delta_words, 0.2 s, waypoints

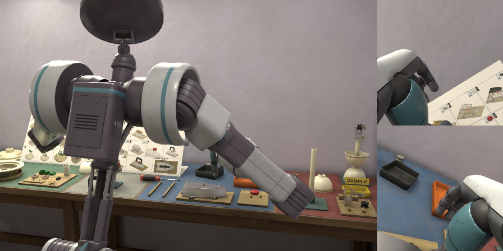R 144 547 1713, 5 98 17, 49 -17 85, 68, tips 22 13 153, 34 102 155, 9 102 155. L -215 335 2042, 9 93 35, -24 36 -90, 39, tips 22 -17 145, 22 -99 147, 9 -54 92. Base. Camera 677, 0 20 98, 100 0 0

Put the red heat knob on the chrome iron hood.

R right 53 up 1 away 3 tipaway 1 cw 8 close 8t500502500i500495500m500495500 L right 0 tipaway 0 open 1t500500501i500501500m500500500 B500500500
